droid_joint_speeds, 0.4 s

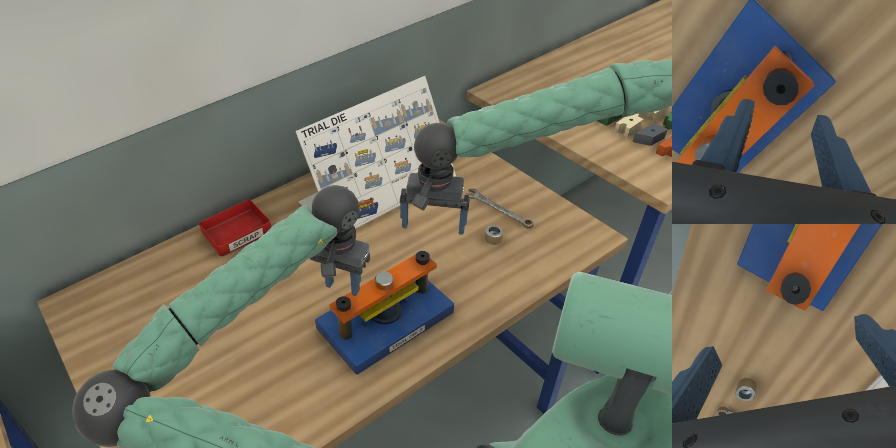R joints -46 146 63 116 122 -76 108, 630 -66 224, 0 -1 -100, 62 79 0, 110. L joints 99 50 -79 124 -75 101 -154, 600 166 184, 0 0 -100, 77 63 0, 48. Torso joints 498. Base. Camera -199 479 1147, 68 -27 -68, -42 -91 -7

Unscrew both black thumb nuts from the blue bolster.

[-0.33, -0.01, 0.30, 0.03, -0.23, -0.11, 1.88, 0.36, 0.00, 0.00, 0.00, 0.00, 0.00, 0.00, 0.00, 0.56, 0.000, 0.000, 0.000, -0.002]
